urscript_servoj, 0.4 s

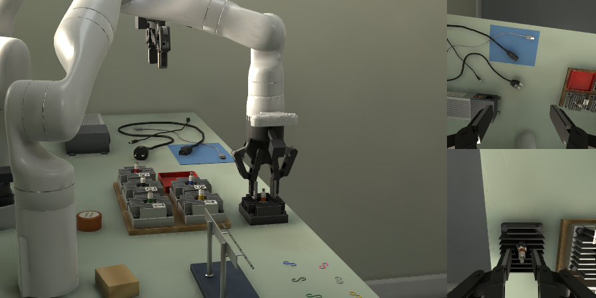R joints 62 63 75 96 -64 73 -70, 517 -135 67, 1 0 -100, -99 12 -1, 33. L joints -32 15 -35 101 9 66 174, 432 357 260, 0 0 -100, 0 -100 0, 85. Camera -68 -1459 511, 34 91 -25, 94 -35 1
servoj([1.0807, 1.0998, 1.3010, 1.6835, -1.1129, 1.2742, -1.2215]) # right
rq_move(157) # right
servoj([-0.5599, 0.2616, -0.6088, 1.7705, 0.1620, 1.1597, 3.0445]) # left
rq_move(0) # left

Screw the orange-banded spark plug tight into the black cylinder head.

servoj([1.0809, 1.0915, 1.3040, 1.6806, -1.1027, 1.2802, -1.2256]) # right
rq_move(135) # right
